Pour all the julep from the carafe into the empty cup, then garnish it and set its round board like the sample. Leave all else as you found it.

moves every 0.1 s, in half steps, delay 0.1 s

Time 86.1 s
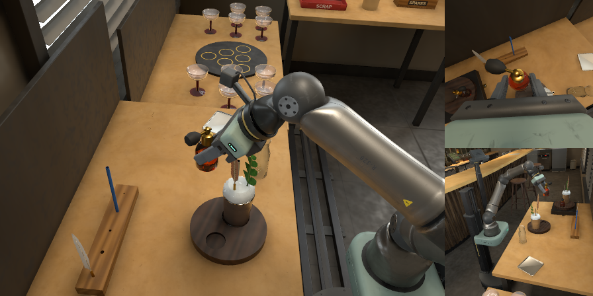C542 R503629377441575530545500589045e608625311

R529600482502510499500e524560445
R521604493501508497500e520552457
R518606499499508498500e515548464
R517606502500508500500e513546470
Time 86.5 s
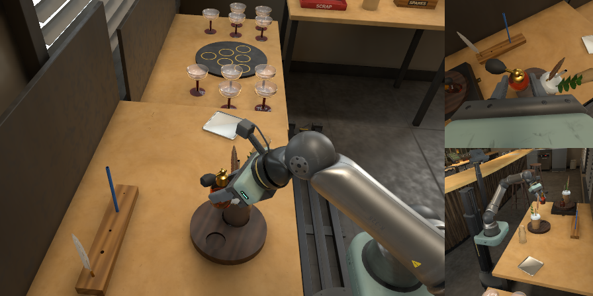C542 R509651373443575534552500586045e612637301

R515604503500508500500e512544473
R512604505500508500500e507544476
R501596511500506500500e493536483
R488582516500506500500e480524493
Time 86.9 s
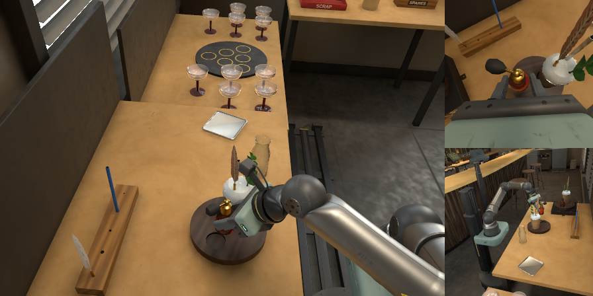C542 R512675374445575538557500582045e613646296

R479554521
R478528519
R485512510
hold
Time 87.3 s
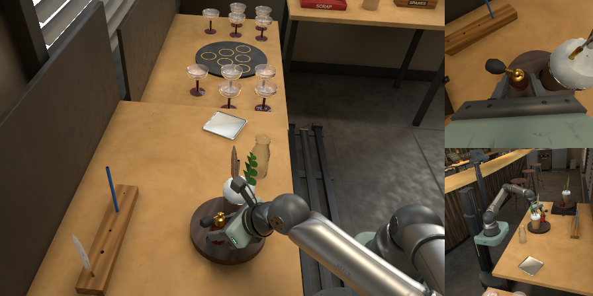C542 R508685378446575539559500581045e608647297

hold
hold
R500506500
R499512498
